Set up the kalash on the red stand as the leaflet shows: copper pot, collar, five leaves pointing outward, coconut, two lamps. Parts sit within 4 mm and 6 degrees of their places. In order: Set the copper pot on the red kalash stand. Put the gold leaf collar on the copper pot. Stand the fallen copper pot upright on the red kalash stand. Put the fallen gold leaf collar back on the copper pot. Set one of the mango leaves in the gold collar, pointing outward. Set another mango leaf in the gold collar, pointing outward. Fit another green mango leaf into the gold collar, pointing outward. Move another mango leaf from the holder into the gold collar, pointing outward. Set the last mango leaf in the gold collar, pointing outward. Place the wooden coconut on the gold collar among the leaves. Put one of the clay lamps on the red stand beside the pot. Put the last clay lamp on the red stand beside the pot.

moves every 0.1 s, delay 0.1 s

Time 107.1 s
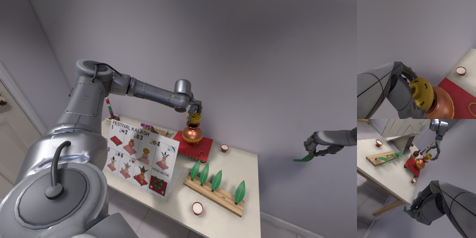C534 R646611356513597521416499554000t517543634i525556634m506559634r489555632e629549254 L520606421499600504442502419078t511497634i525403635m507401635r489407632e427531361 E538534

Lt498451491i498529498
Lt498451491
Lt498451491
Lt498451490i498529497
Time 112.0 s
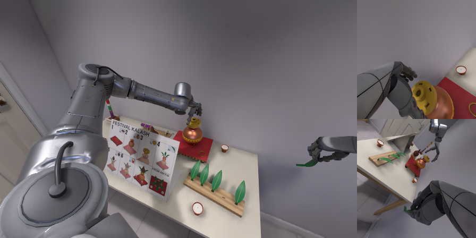C534 R647614348513597522418498557000t517543634i525556634m506559634r489555632e635549246 L521607421500600504442503419099t509507634i525391635m506391635r488390631e428534362 E538534

R503515453502504502500 L500466497e502483497
R502514459502504502500 L500478498e503491499
R501510469501503501500 L500490499
R500506481500502501500
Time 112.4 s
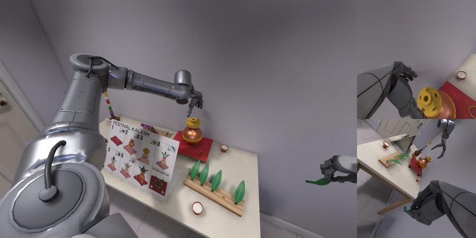C534 R648620330513596524422495562000t517543634i525556634m506559634r489555632e643549225 L521595421500600504441503419099t509507634i525391635m506391635r488390631e426527361 E538534

R500503491
hold
hold
hold
B500502502
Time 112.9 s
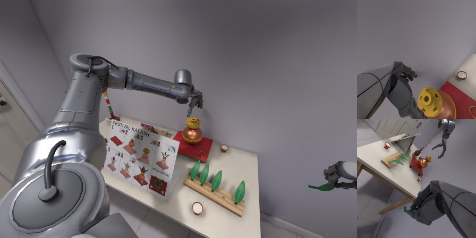C534 R649622327513596524422495563000t517543634i525556634m506559634r489555632e644549219 L521595421499600504442503419099t509507634i525391635m506391635r488390631e427527360 E538534

B501511511
B502524525
L495501503 B502537538
B502548548
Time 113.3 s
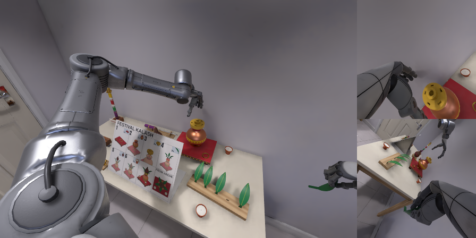C534 R648622328512596525422494563000t517543634i525556634m506559634r489554632e642549221 L520594422499600504441503419099t509507634i525391635m506391635r488390631e424527362 E538534

B502556556
B501561561
B501562562
B502559560
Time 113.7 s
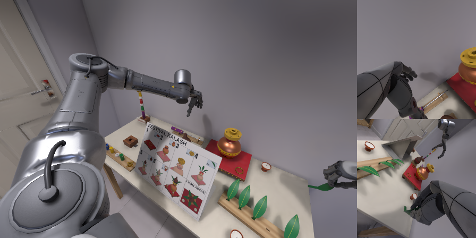C534 R648622327513596524422495563000t517543634i525556634m506559634r489555632e644549219 L521595421499600504442502419099t509507634i525391635m506391635r488390631e426526360 E538534

B502554556
B501547548
B501536537
B501523524
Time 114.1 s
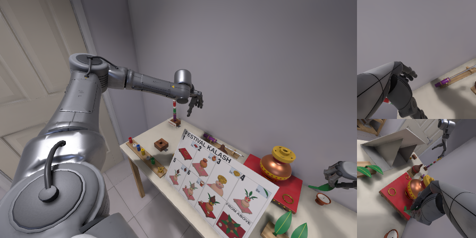C534 R649621326513596523422495563000t517543634i525556634m506559634r489555632e645549218 L521596421500600503442503419099t509507634i525391635m506391635r488390631e427526359 E538534

B501510510
hold
hold
hold
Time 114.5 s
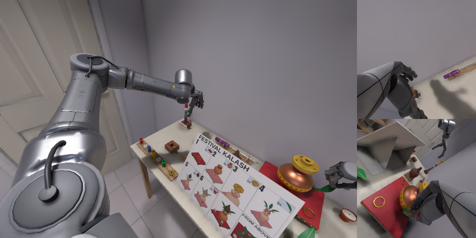C534 R650621326513596524422495563000t517543634i525556634m506559635r489555632e645549219 L522595421500600504441503419099t509507634i525391635m506391635r488390631e427526360 E538534

hold
hold
hold
hold
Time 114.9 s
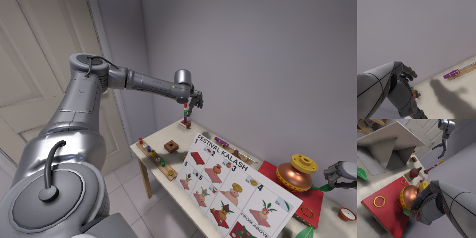C534 R649621327513596524422495563000t517543634i525556634m506559635r489555632e644549219 L521595421499600504442503419099t509507634i525391635m506391635r488390631e427526360 E538534

hold
hold
E498500
E484502
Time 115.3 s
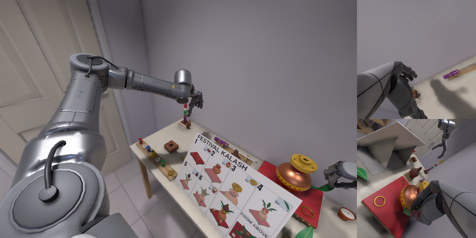C534 R649622327513596524422495563000t517543634i525556634m506559634r489555632e644549220 L521595421499600504442503419099t509507634i525391635m506391635r488390631e426527360 E538534

E458506
E424510
E393514
E370516
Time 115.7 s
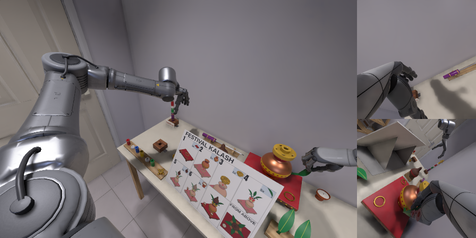C535 R633621348509596525414495551000t517543634i525556634m506559634r489555632e644549241 L493595423499600504454503411099t509507634i525391635m506391635r488390631e408526349 E530535

E357518
E358518
E370517
E395513
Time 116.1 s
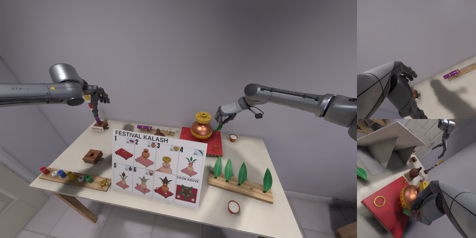C540 R545620403494596526400495495000t517543634i525556634m506559634r489555632e614547320 L387593389497600502511503401099t509507634i525391635m506391635r488390631e358525280 E496539

E429509
hold
hold
hold
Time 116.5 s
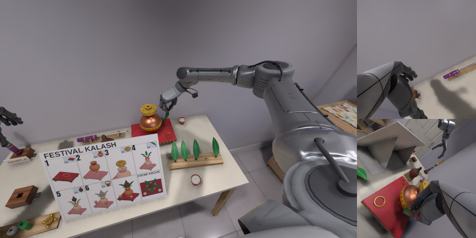C542 R479619409484596522409495459000t517543634i525556634m506559634r489555632e573546357 L337592338496600501546503411099t509507634i525391635m506391635r488390631e349524226 E475542

hold
hold
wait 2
R511493496 L507503506501503497500
R521485493 L513508514501506494500
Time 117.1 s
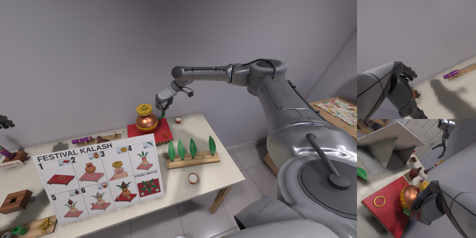C542 R476619409484596522410495457000t517543634i525556634m506559634r489555632e571546358 L335592335496600501548503412099t509507634i525391635m506391635r488390631e349524223 E474542

R526474490 L520513523502510490500
R525463486500499499500 L524518530502513487500
R517452480501493495500e514471492 L521524535501514485500
R507447474502486490500e500468496 L515528538501514485500
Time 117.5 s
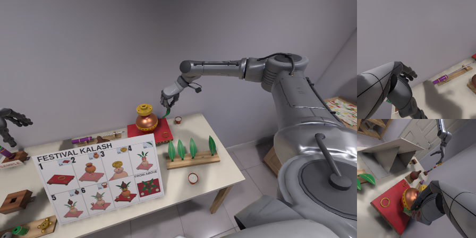C542 R485608405484596523410495457000t517543634i525556634m506559634r489555632e581540355 L343598345511599502535498406099t509507634i525391635m506391635r488390631e350527232 E474542

R495446469505479486500e485468501 L509529538501514486500
R487446466508474482500e472467504 L506528535500512487500
R484446464511472481500e467466504 L505522527500509489500
R484447464513472483500e467467502 L504514517500507493500
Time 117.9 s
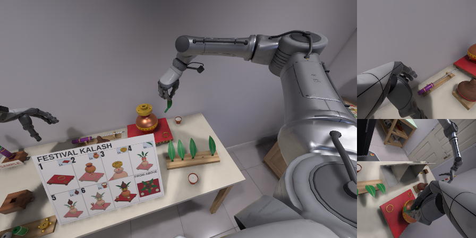C542 R486586393495596528427516434000t517543634i525556634m506559634r489555632e579525353 L349610361532595498514493401099t509507634i525391635m506391635r488390631e355541253 E474542

R485451465515472485500e468469500 L503506507500504497500
R484458468517471486500e468473499
R479475477518471488500e466481501
R473493487519471490500
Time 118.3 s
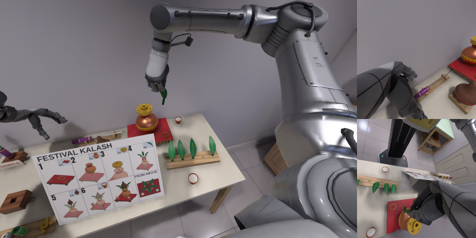C542 R479566380500587549466546418000t517543634i525556634m506559634r489555632e568511352 L350615366539592495506492401099t509507634i525391635m506391635r488390631e359548262 E474542

R468515499521471493500
R466531508521472497500
R468540511519474499500
R473542510517478501500
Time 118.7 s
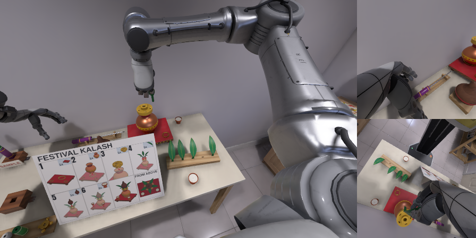C542 R466569380483570570505571430000t517543634i525556634m506559634r489554632e556512355 L350615366539592495507492401099t509507634i525391635m506391635r488390631e360548262 E474542

R483537506511485502500e490523507
R493529502505493502500
R499516499
hold
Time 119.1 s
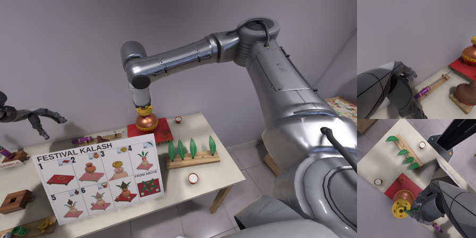C542 R456585383466558574519582445000t517543634i525556634m506559634r489554632e551521358 L350615366539592495507492401099t509507634i525391635m506391635r488390631e359548261 E474542

R502500499
hold
R502500500
R503504499502500503500
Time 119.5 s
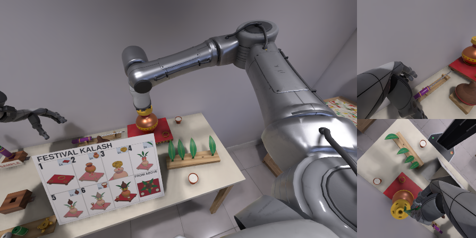C542 R456586383465557574518582446000t517543634i525556634m506559634r489554632e551522358 L350615366539592495507492401099t509507634i525391635m506391635r488390631e359548262 E474542

R504509498503500506500
R505511498503500507500
R506512498503500507500
R504512498503500505500
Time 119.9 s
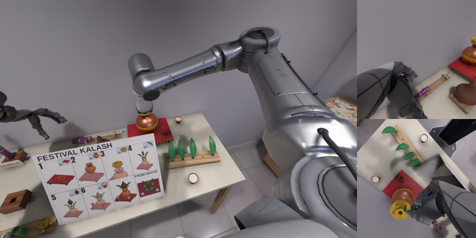C542 R457590383461551577512585449000t517543634i525556634m506559634r489554632e555526359 L350615366539592495507492401099t509507634i525391635m506391635r488390631e359548262 E474542

R502512498502500503500
R501512498
R501511499500499501500
R501506499
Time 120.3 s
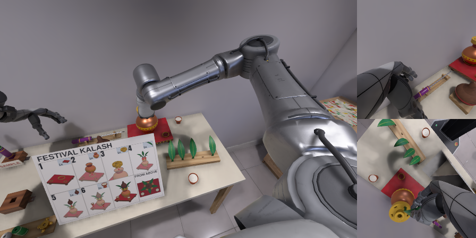C542 R458595383459548578508587451000t517543634i525556634m506559634r489554632e558531359 L350615366539592495507492401099t509507634i525391635m506391635r488390631e359548262 E474542

R502502499
hold
R501499499
hold
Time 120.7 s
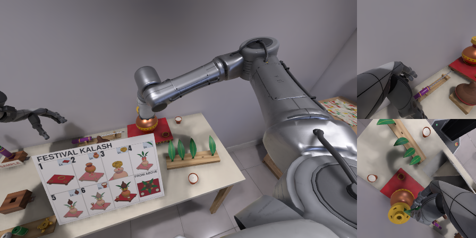C542 R458597383459548577508587451000t517543634i525556634m506559634r489554632e558532360 L350615366539592495507492401099t509507634i525391635m506391635r488390631e359548262 E474542

hold
R500499499
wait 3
R501500500500501500500t502505499i499496499m500498500
Rt500499500i500499500m500499500
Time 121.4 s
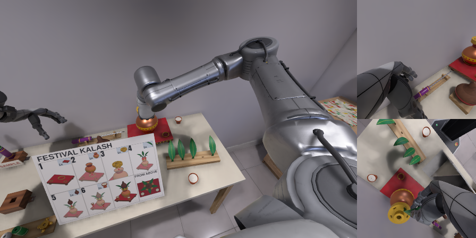C542 R458597383459548577508587451000t517543634i525556634m506559634r489554632e558532360 L350615366539592495507492401099t509507634i525391635m506391635r488390631e359548262 E474542

R501500499i500501500m500501500r500501500
hold
Rt500500499i500501500m500502500r500502500
Rt500499500i500501500m500502500r500502500
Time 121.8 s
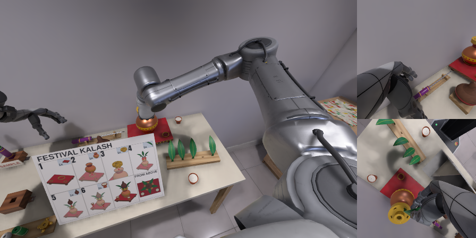C542 R458597383460548578508587450001t517541634i525557634m506560635r489555632e558532360 L350615366539592495507492401099t509507634i525391635m506391635r488390631e359548262 E474542

Rt500500499m500500499r500501500
Rt500497500i500503500m500503500r500503500
Rt499493500i500509500m500507500r500509500
Rt498489501i500512501m500511501r500511500
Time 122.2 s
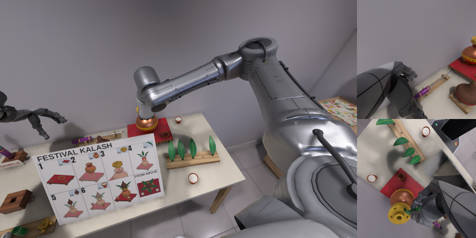C542 R458597383459548578508586450003t517540633i525559634m506561634r489557632e558532360 L350615366539592495507492401099t509507634i525391635m506391635r488390631e359548262 E474542

Ri500511501r500510499
Rm500505501r500509500
hold
Rt500499500i500501500
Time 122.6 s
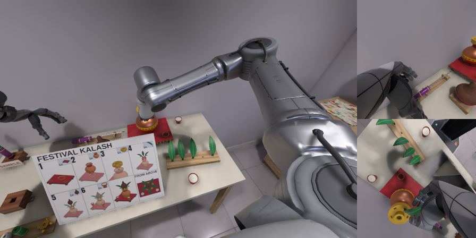C542 R458597383459548578508586450026t515530634i525571635m506572635r489570631e558532360 L350615366539592495507492401099t509507634i525391635m506391635r488390631e359548262 E474542

hold
hold
hold
R503496490494499498500t500498500i500502500m500502500r500502500
R506491481488499497500t499495500i500505500m500506500r500505500
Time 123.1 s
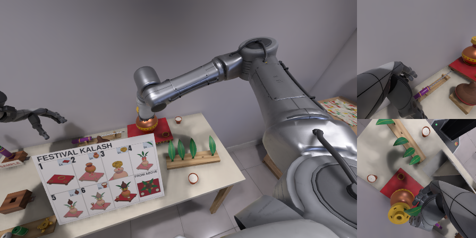C542 R458597382460549577508586449027t515529634i525572635m506572636r489573631e558532360 L350615366539592495507492401099t509507634i525391635m506391635r488390631e359548262 E474542

R507481478486499497500
R508472478487501497500
R510466478491510497500
R512466478495520498500e494473494
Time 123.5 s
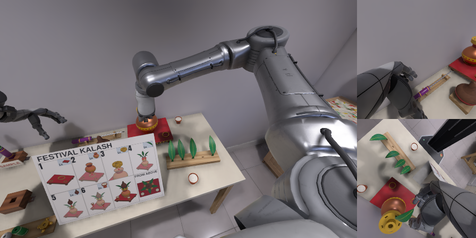C542 R461589373463564567511575434037t514524634i525577635m506578636r489578631e559525358 L350615366539592495507492401099t509507634i525391635m506391635r488390631e359548262 E474542

R515476477497528498500
R516487475497533498500
R517493475496535498500
R517494476496535498500
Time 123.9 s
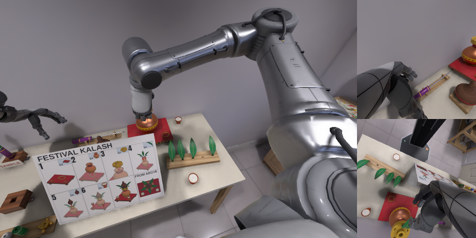C542 R468580363495568573483571432037t514524634i525577635m506578636r489578631e557515356 L350615366539592495507492401099t509507634i525391635m506391635r488390631e359548262 E474542

R517494477496534499500
R517494477497534500500
R518495480497534500500e501490497
R518497483496534501500e503491496
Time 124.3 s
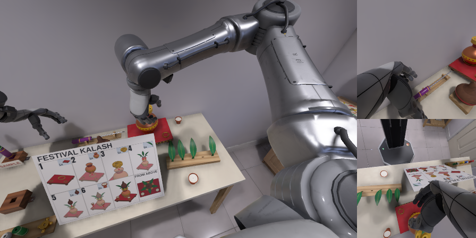C542 R477579353531572562452568445037t514524634i525577635m506578636r489578631e555511355 L350615366539592495507492401099t509507634i525391635m506391635r488390631e359548262 E474542

R519500485496534501500e507494497
R519503489497534502500
R519506493497534502500
R520510497497534502500
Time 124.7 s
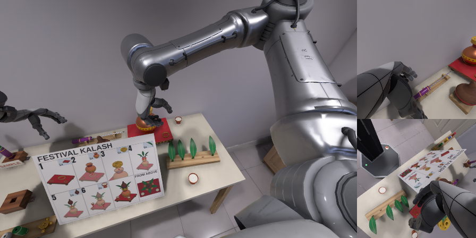C542 R486579347555575536429565474037t514524634i525577635m506578636r489578631e559508353 L350615366539592495507492401099t509507634i525391635m506391635r488390631e359548262 E474542

R520513502498534503500
R520517506499534503500
R521523513499534503500e522512499
R521529519499534503500e524515499
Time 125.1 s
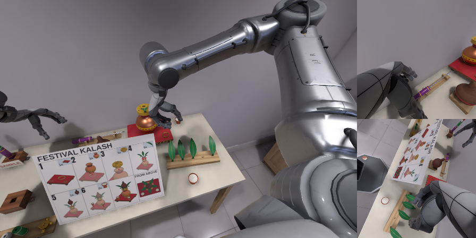C542 R494586347562578503422562511037t514524634i525577635m506578636r489578631e567511353 L350615366539592495507492401099t509507634i525391635m506391635r488390631e359548262 E474542

R522533524500534504500e524520499
R522536527500533504500e524521499
R522537528501533504500
R523538528502533503500
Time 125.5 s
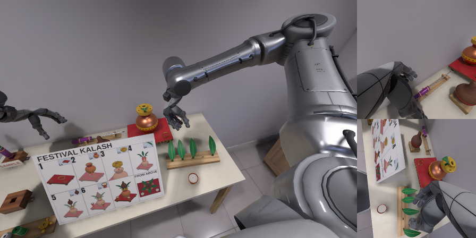C542 R503601357551581471435559548037t514524634i525577635m506578636r489578631e578518352 L350615366539592495507492401099t509507634i525391635m506391635r488390631e359548262 E474542

R523538528502533503500
R523538527503533503500
R523537526503533503500
R521535523503530503500
